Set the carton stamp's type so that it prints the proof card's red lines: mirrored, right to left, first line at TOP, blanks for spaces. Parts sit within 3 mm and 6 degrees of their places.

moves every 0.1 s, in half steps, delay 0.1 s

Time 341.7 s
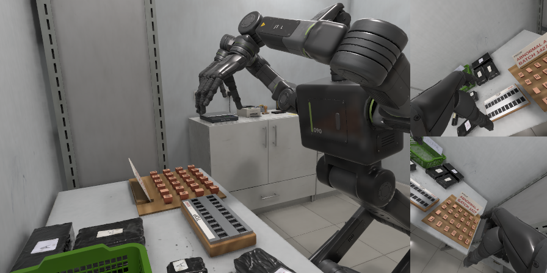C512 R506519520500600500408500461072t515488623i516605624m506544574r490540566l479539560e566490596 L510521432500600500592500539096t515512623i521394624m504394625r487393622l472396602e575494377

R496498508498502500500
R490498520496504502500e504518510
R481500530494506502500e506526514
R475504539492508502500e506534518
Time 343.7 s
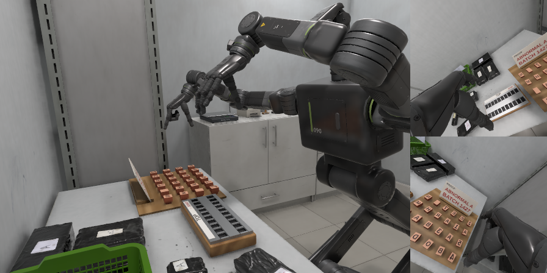C512 R469550531503600491409499459072t515488623i516605624m506544574r490540566l479539560e545530595 L510521432500600500592500539096t515512623i521394624m504394625r487393622l472396602e575494377

R481510472512492504500e468498477
R484508478510494502500e474496481
R490502484506496502500
R496498490504498502500
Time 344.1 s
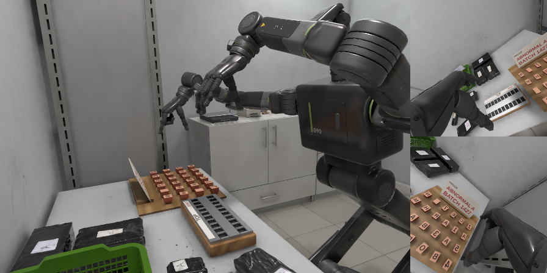C512 R465552526501600499411500455072t515488623i516605624m506544574r490540566l479539560e538530591 L510521432500600500592500539096t515512623i521394624m504394625r487393622l472396602e575494377

R500498496502498502500
hold
hold
hold
hold
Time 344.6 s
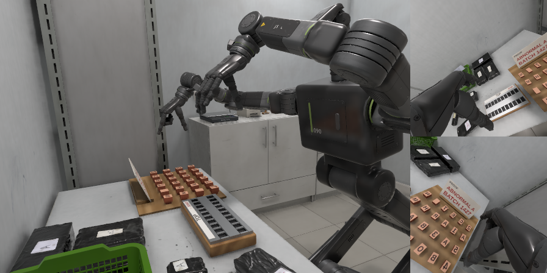C512 R464552525500600500411500454072t515488623i516605624m506544574r490540566l479539560e537530590 L510521432500600500592500539096t515512623i521394624m504394625r487393622l472396602e575494377

hold
R506494498
hold
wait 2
R498502500t500503501i500497501 L515498470
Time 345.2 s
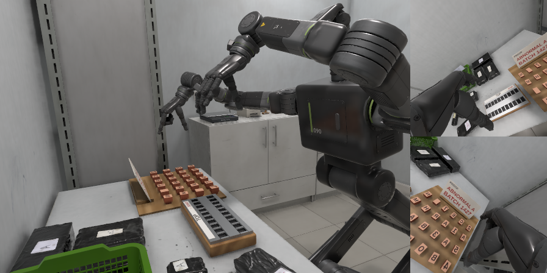C512 R465552525500600500411500454072t515488623i516605624m506544574r490540566l479539560e537530590 L510521432500600500592500539096t515512623i521394624m504394625r487393622l472396602e575494377

R490510500t500509501i499492501 L527498441
R482518500t500511501i500489501 L538498411
R476524501t500512500i500488500 L542498399e564518429
R474528503t500511500i500487500 L544498393e574518430
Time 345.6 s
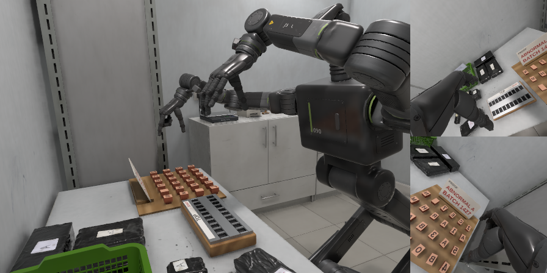C512 R462554525500600500411500453060t515496624i515597625m506544574r490540566l479539560e536530589 L514521422500600500592500539096t515512623i521394624m504394625r487393622l472396602e581496369

R476532505t500512500i500487500 L544496393
R480536504t500514500i500487500 L544498393
R482536504t500513500i500488500 L544498395
R486538502t500510500i500495500 L544498393
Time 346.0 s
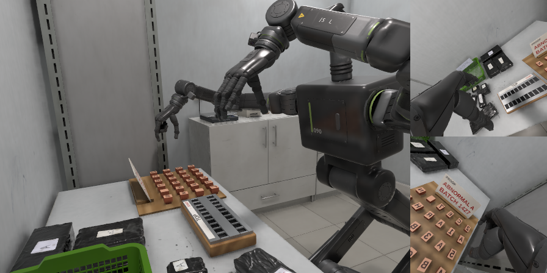C512 R457561526500600500411500454037t515510624i515581625m506544574r490540566l479539560e535532588 L523521402500600500592500539096t515512623i521394624m504394625r487393622l472396602e596501356

R492538500t500502500i500496500 L544498393
R494540500t500501500 L544496393e579524466
R496540500t500501500i500497500 L546498393e583524470
R500542500t501516497i502484497m500500498r500500498l500500498 L546498393
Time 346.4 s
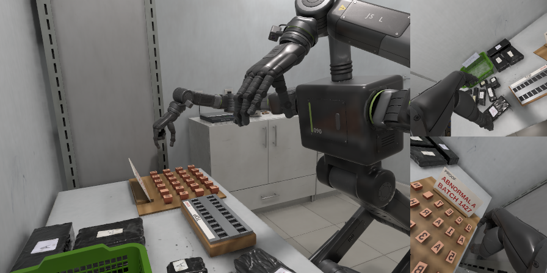C512 R455569526500600500411500454026t515518624i515574625m506543574r490540566l479539560e535534588 L531521381500600500592500539096t515512623i521394624m504394625r487393622l472396602e611507348

R502542500t500502500i500498500m501500500r501500500l501500500 L544500393
R502540500t501514497i501487497m500500499r500500499l500500499 L544498395
R502540500t499493501i498508501m500500501r500500501l500500501 L544498395
R502542500i499507501 L544498393
